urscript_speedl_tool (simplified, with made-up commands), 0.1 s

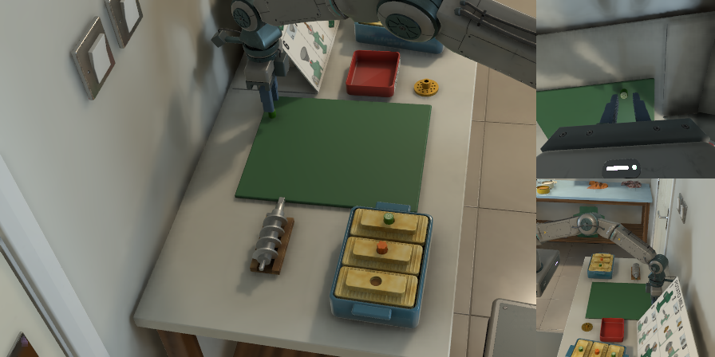R -124 999 1178, 0 100 0, 26 0 96, 25. Base. Camera 1047, -9 72 69, 99 13 0

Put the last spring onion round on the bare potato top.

speedl(in_tool([0.001, -0.002, 0.047, 0.00, 0.00, 0.00]), a=5)
rq_move(196)
set_base([0.000, 0.000, 0.00])
